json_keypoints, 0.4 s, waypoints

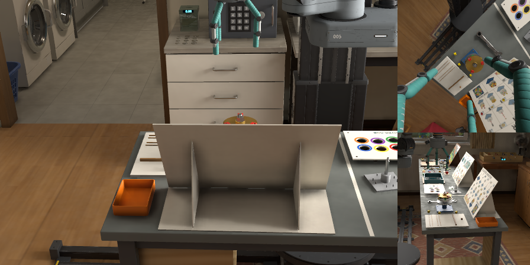R 340 -349 1121, 0 0 -100, 0 100 0, 128. Base. Camera 1825 -289 1593, -89 -9 -45, -9 100 -4
{"arm": {"points": [340.8, -348.4, 1240.9, 340.2, -422.7, 1121.1, 340.5, -274.7, 1120.7]}, "base": [0.0, 0.0, 0.000]}

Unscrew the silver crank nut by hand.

{"arm": {"points": [378.3, -315.8, 1231.0, 378.3, -389.8, 1111.0, 378.3, -241.8, 1111.0]}}
